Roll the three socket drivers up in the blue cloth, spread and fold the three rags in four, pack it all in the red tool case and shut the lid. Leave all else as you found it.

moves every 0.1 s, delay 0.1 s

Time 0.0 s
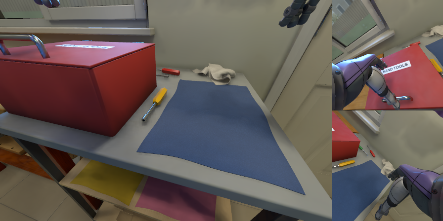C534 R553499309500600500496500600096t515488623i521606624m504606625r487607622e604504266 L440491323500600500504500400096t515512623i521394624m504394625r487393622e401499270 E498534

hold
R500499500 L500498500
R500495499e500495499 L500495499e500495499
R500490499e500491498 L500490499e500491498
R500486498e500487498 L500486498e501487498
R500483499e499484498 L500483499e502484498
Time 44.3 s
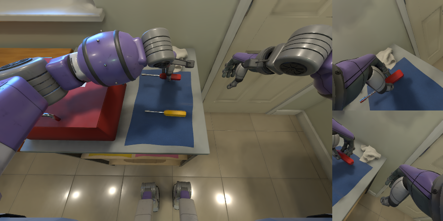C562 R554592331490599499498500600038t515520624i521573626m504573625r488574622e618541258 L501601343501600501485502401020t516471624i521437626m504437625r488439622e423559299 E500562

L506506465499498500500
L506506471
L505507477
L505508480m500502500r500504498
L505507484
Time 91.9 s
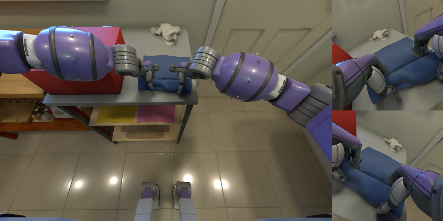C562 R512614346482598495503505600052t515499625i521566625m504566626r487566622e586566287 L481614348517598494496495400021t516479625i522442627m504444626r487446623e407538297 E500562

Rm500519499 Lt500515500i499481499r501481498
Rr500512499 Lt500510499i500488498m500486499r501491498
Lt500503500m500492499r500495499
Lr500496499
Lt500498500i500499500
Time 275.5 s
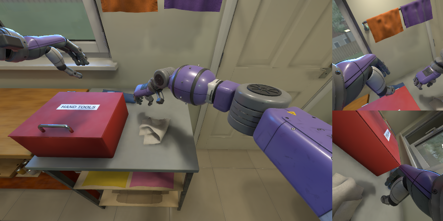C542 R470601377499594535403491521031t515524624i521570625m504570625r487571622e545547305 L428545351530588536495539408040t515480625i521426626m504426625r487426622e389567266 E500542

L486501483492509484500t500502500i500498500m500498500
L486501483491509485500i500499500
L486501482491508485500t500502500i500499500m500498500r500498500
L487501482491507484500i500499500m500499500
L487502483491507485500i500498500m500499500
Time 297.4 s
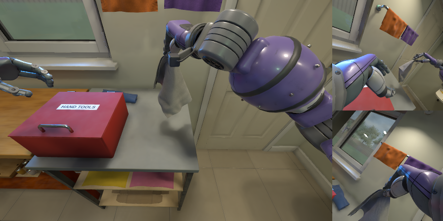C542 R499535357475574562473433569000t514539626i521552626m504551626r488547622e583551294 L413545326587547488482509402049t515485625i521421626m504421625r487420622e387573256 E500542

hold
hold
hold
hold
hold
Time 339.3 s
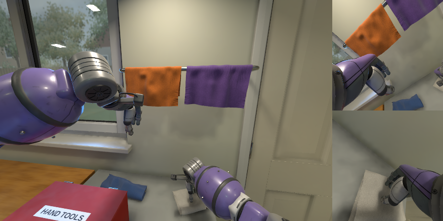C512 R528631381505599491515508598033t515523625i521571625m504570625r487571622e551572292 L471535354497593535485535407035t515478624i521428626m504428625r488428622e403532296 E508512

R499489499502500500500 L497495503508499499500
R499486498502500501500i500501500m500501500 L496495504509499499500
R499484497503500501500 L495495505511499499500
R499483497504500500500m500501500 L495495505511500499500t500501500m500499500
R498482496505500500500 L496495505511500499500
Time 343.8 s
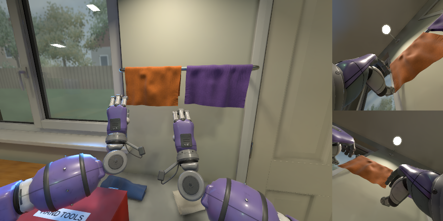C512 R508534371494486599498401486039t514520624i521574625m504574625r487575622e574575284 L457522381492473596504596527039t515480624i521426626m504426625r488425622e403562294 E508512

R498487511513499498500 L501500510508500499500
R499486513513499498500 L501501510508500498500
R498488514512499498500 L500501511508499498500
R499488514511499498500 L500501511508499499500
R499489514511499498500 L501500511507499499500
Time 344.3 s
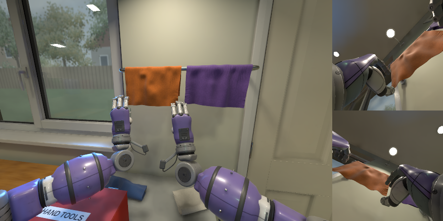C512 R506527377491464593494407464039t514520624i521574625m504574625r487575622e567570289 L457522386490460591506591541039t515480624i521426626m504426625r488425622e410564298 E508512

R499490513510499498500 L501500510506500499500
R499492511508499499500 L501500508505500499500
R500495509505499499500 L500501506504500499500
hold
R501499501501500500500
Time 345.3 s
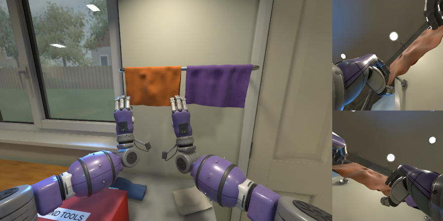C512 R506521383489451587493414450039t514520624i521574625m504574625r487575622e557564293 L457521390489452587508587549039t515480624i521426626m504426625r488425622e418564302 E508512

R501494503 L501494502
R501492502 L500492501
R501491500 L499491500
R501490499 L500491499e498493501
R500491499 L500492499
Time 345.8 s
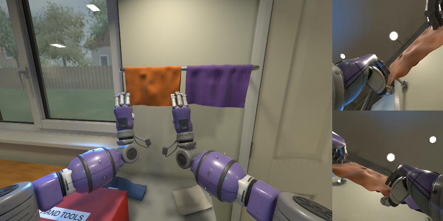C512 R507518383489451587493414450039t514520624i521574625m504574625r487575622e557562294 L457518391489452587508587549039t515480624i521426626m504426625r488425622e419563303 E508512

L500494500
hold
R500500500 L500500500
hold
hold
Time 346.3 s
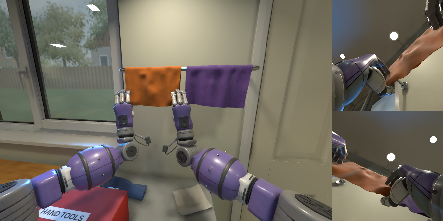C512 R507516383489451587493413450039t514520624i521574625m504574625r487575622e558561294 L458516391489452587508587549039t515480624i521426626m504426625r488425622e418561303 E508512

hold
R499500499 L500501499
R499501497 L500501497
R500502495 L499502495
R500502493 L499501493
R499502492 L499501492
R499502492 L498501492
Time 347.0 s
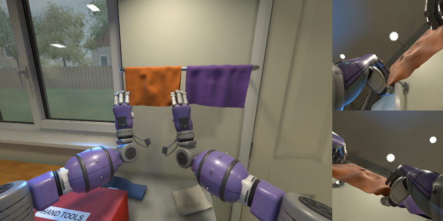C512 R506516381489451587493414450039t514520624i521574625m504574625r487575622e559562294 L457517389489452587508587549039t515480624i521426626m504426625r488425622e417562302 E508512

R499501491 L498501491
R498499489 L498499489
R498498488 L499499487
R498498487 L499499487
R499499488 L498499488
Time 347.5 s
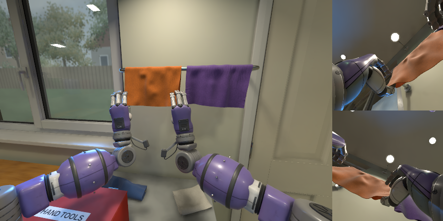C512 R505516376489451587493413450039t514520624i521574625m504574625r487575622e563564292 L457516384489452587508587549039t515480624i521426626m504426625r488425622e412563300 E508512

R499500491 L498499491
R499500495 L499499495
hold
hold
hold
hold
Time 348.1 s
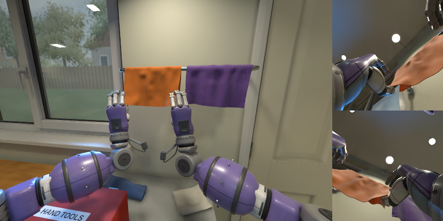C512 R505516372489451587493414450039t514520624i521574625m504574625r487575622e566565291 L456516380489452587508587549039t515480624i521426626m504426625r488425622e409563298 E508512

hold
R499499501t501502500i500499500r500496500 Lt500498500i500502500m500501500r500505500
Rt501506499i500497500m500498500r500494500 L501500501t501493499i500505499m500502499r500507500
R499500502t500503500i500498500r500498500 L501501502t500495500i500504500m500504500r500504500
R500502502t500504500i500495500m500495500r500496500 L501502502t500495500i500503500m500502500r500504500
R500503501t500503500i500495500m500495500 L500503502t500501500r500502500
R500503501t500504500i500495500m500495500r500494500 L500503501t500497500i500505500m500505500r500504500
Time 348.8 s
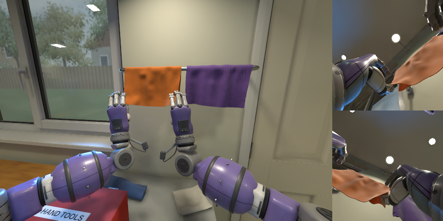C512 R505516373489451587493414450031t515524624i521570625m504571625r487570622e565565291 L456516380489452587508587549030t515475624i521431626m504429625r488432622e410563298 E508512

R500503502t500504500i500495500m500495500 L500503501t500496500i500505500r500503500
R500503502i500495500m500495500r500495500 L500502501t500496500i500506500m500505500r500505500
R500503501t500504500i500495500m500495500 L500502502t500496500i500504500m500505500
R500503501t500504500i500495500m500495500r500495500 L501503502t500496500i500506500m500505500r500505500
R500502502t500504500i500495500m500495500r500494500 L501503501i500506500m500505500r500505500
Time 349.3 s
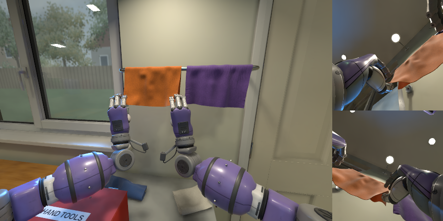C512 R505518374489451587493414450018t515530624i521562625m504563625r487563622e565566291 L456518381489452587508587549019t515470624i521438626m504436625r488438622e410564299 E508512

R500502502t500504500i500495500m500495500r500494500 L500503501t500496500i500506500m500505500r500505500
R501502501t500504500i500494500m500495500r500494500 L500502502t500496500i500506500m500505500r500506500
R501503501t500504500i500494500m500495500r500494500 L500502502t500496500i500506500m500505500r500506500
Rt500504500i500494500m500495500r500494500 L500502501t500496500i500506499m500505500r500506500
R500502501t500504500i500494499m500495500r500494499 L500502501t500496500i500507499m500505500r500506500
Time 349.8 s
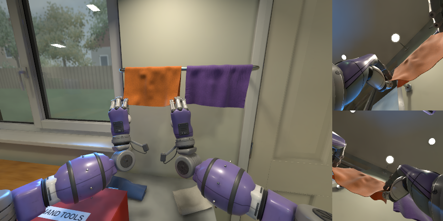C512 R505519374489451587493414450004t515536624i521554626m504555626r487553622e564566291 L456519382489452587508587549004t515465624i521447626m504444625r488446622e411564299 E508512

Rt500504500i500494499m500495500r500494499 Lt500496500i500506499m500505500r500506500
Rt499505500m500494500 Lt500495500m500505500
Rt500506500m500494500 Lt500494500m500505500
Rt500505499i499497499m500498499 Lt500492499m500504500
Rt501513496i499492497m500495497 Lt501489497i499506498m501503499
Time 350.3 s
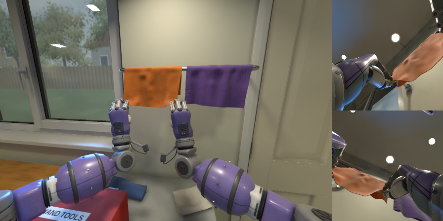C512 R505520375489451587493414450000t515537626i522551626m504550627r487547621e564566291 L456520382489452587508587549000t515463626i521451625m504451626r488453622e412564299 E508512

Rt501521492i498487495m501493496 Lt502482493i499509496m501505497
Rt502524491i498485494m501492496 Lt503476490i498513494m501506496
Rt502523491m501492496
hold
hold
Lt502478492i497512495
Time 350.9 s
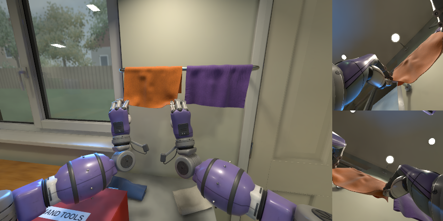C512 R505519375489451587493414450000t515540625i520550626m504549626r487547621e564566291 L456519382489452587508587549000t515461625i523451625m504452625r488453622e412564299 E508512

hold
hold
hold
hold
R500498498497501501500e505498499 L499498497497501501500
R499496495493502502500 L498496494494501502500
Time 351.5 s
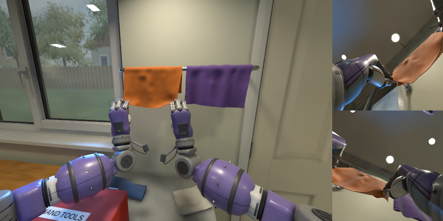C512 R505519375489451587493414450000t515540625i520550626m504549626r487547621e564566291 L456519382489452587508587549000t515460625i523452625m504452625r488453622e412564299 E508512

R499493491491502502500 L497493492491502503500e480490490
R499492490489502502500 L497492491489503503500
R499492490488502502500 L497491490488504503500
R498491489487502503500 L497492489487504503500
R499490489487502503500 L496491489487504503500
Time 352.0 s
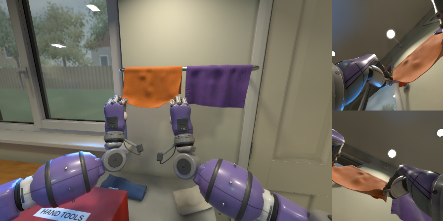C512 R505517371493466594495406466000t515540625i520550626m504549626r487546621e569568289 L455517379495466594505594534000t515460625i523452625m504452625r488453622e402560294 E508512

R499490488487502503500 L496490489486505503500
R499491489487503502500 L496490489486505503500
R499491489487503502500 L497491489487504503500
R499492490488502502500e500491503 L497491491489504502500
R499493492490502502500 L498493493490503502500
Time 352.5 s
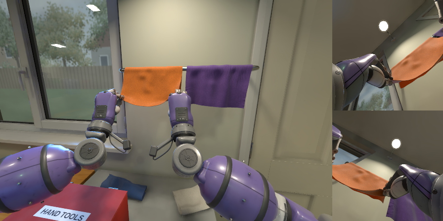C512 R504513365499489599499401489000t515541625i520551626m504549626r487546621e570568289 L454513373503490599502599510000t515460625i523452625m504451625r488453622e391554285 E508512

R500494494491502501500 L498494494491503502500
R499495495493501501500 L498496495493502501500
R500497497496501500500 L498497497
L500499499
hold
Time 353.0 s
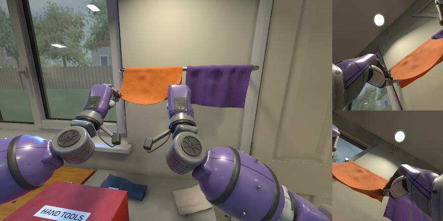C512 R504511362501503600501400503000t515541625i520551626m504549626r487546621e569565290 L453511370508503600499600497000t515460625i523451625m504451626r488453622e387549281 E508512

hold
hold
R500499499496501501500 L499500499496501501500
R500499498492502501500 L499499498491501501500
R499497496488503502500 L498497496488501501500
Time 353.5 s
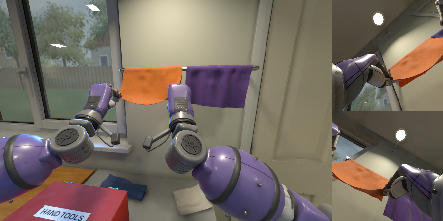C512 R504511362502507600501400507000t515541625i520551626m504549626r487546621e569564290 L453511370509507599499600493000t515460625i523451625m504451626r488453622e386549280 E508512

R499497496486503502500 L499498496486502502500e495483493
R499497495484503502500 L499497496484502502500
R500498496483504501500 L498497496483502502500
R499497496483504501500e487481507 L499498496483502502500
R499497496484504501500e486480507 L498497496484502502500
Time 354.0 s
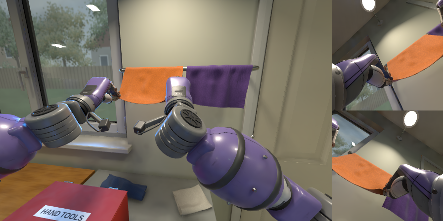C512 R504511360508533594505406533000t515541625i520551626m504549626r487546621e564559293 L452511368511533594495594467000t515459625i523451625m504451626r488453622e384542277 E508512

R500497496485504501500e487482505 L498498496485502501500
R499499496486503500500 L499498496486502501500
R500497497488502500500 L499498497488501501500
R500500499490502500500 L500500498491501501500
R500499499 L500499499495500500500
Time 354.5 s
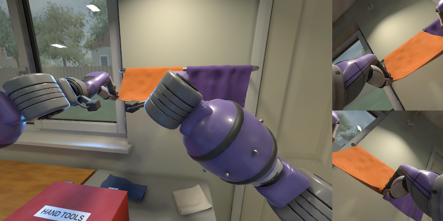C512 R504511358512555583508417555000t515541625i520551626m504549626r487546621e557550296 L452511366512555582491583445000t515459625i523451625m504451626r488453622e384536277 E508512

L500500500
hold
hold
hold
B496500500
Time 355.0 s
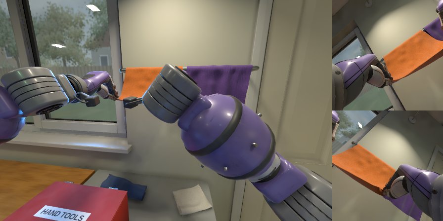C512 R504511357512557581509418557000t515541625i520551626m504549626r487546621e556549296 L452511366512557581491582443000t515459625i523451625m504451626r488453622e384535277 E508512

B484500500
B468500499
B454500499
B445501499
B445501500
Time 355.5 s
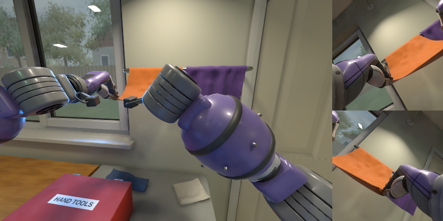C512 R504511358512557581509418557000t515541625i520551626m504549626r487546621e556549299 L452511366512558581491582443000t515459625i523451625m504451626r488453622e385535280 E508512

B450500499
B461500499
B478500499
hold
hold
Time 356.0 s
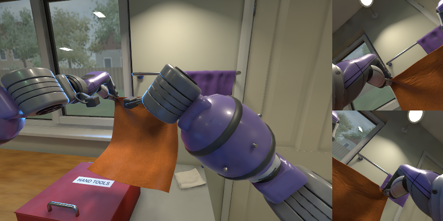C512 R504510357512557581509418556000t515541625i520551626m504549626r487546621e556549298 L452510366512557581492582444000t515459625i523451625m504451626r488453622e385535279 E508512

hold
hold
hold
hold
hold
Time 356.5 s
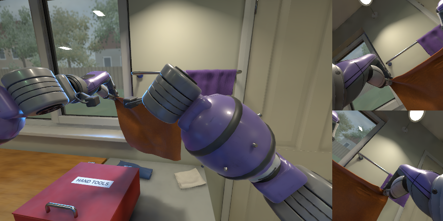C512 R504511358512557581509418556000t515541625i520551626m504549626r487546621e556549297 L452510366512557581491582443000t515459625i523451625m504451626r488453622e385535277 E508512

hold
hold
hold
hold
hold
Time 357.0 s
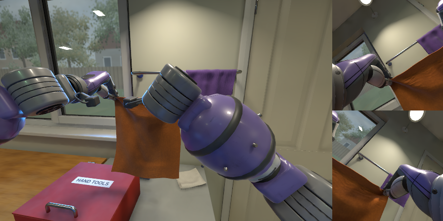C512 R504511357512557581509418556000t515541625i520551626m504549626r487546621e556549296 L452511366512557581491582443000t515459625i523451625m504451626r488453622e384535277 E508512

hold
hold
hold
hold
hold
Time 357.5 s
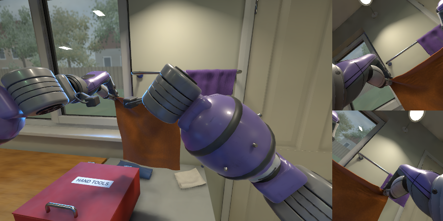C512 R504511357512557581509418556000t515541625i520551626m504549626r487546621e556549296 L452511366512557581491582443000t515459625i523451625m504451626r488453622e384535277 E508512

hold
hold
hold
hold
hold
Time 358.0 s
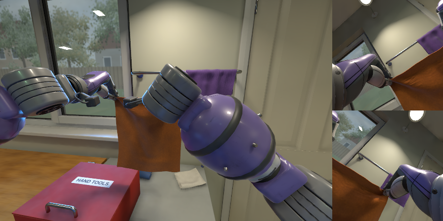C512 R504511357512557581509418556000t515541625i520551626m504549626r487546621e556549296 L452511366512557581491582443000t515459625i523451625m504451626r488453622e384535277 E508512

hold
hold
hold
hold
hold
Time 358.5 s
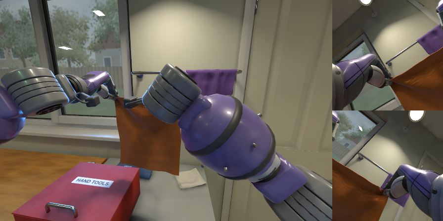C512 R504511357512557581509418556000t515541625i520551626m504549626r487546621e556549296 L452511366512557581491582443000t515459625i523451625m504451626r488453622e384535277 E508512

hold
hold
hold
hold
E498505
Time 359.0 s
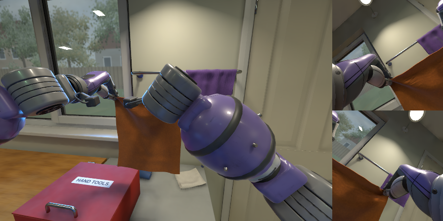C512 R504511357512557581509418556000t515541625i520551626m504549626r487546621e556549296 L452511366512557581491582443000t515459625i523451625m504451626r488453622e384535277 E508512

E492524
E482553
E474579
E471587
E476572
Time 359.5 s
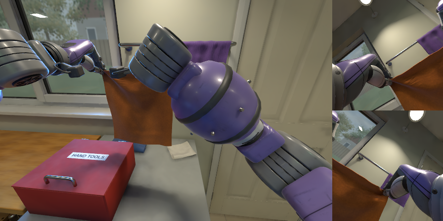C525 R495506358506557582505418557000t515541625i520551626m504549626r487546621e551545300 L442506362506557582496582443000t515459625i523451625m504451626r488453622e381530268 E504524

hold
hold
hold
hold
hold
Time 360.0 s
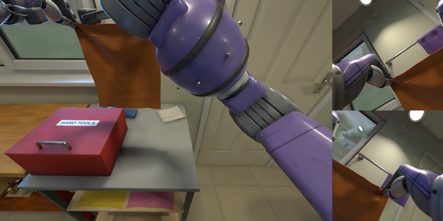C536 R486503358501557582501418557000t515541625i520551626m504549626r487546621e546541305 L433503358500557582500582443000t515459625i523451625m504451626r488453622e379527261 E500536

hold
hold
hold
hold
hold
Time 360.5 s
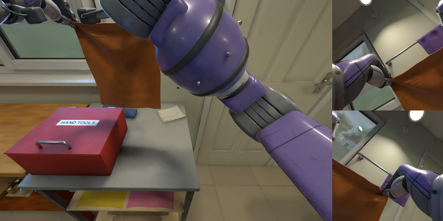C536 R486503358501557582501418557000t515541625i520551626m504549626r487546621e546541305 L433503358500557582500582443000t515459625i523451625m504451626r488453622e379527261 E500536

hold
hold
hold
hold
hold
